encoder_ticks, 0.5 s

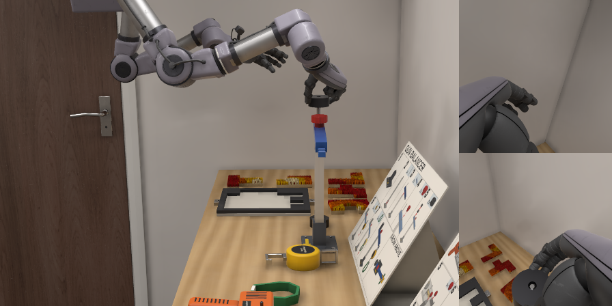R joints 28 14 85 57 -88 -9, 573 -208 373, -25 50 -83, 88 47 2, 45, tips 15 17 124, 23 76 126, 5 77 125, -12 43 56, -28 40 51. L joints -17 9 135 149 57 -86, 464 261 414, 81 -13 -58, -31 -93 -22, 96, tips 15 12 123, 26 -105 124, 5 -106 125, -16 -106 122, -40 -102 103. Torso joints 727. Base. Camera 479 -2003 650, -8 97 -23, 100 7 -3
2370,2205,3016,2694,1041,1942,45,15,17,124,23,76,126,5,77,125,-12,43,56,-28,40,51,1851,2145,3580,3742,2700,1070,96,15,12,123,26,-105,124,5,-106,125,-16,-106,122,-40,-102,103,727,0,0,2048

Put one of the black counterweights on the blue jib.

2361,2197,2958,2688,1082,1888,30,21,59,109,21,54,120,5,55,118,-12,43,56,-27,39,51,1851,2144,3580,3741,2700,1070,96,15,12,123,26,-105,124,5,-106,125,-16,-106,122,-40,-102,103,727,0,0,2048
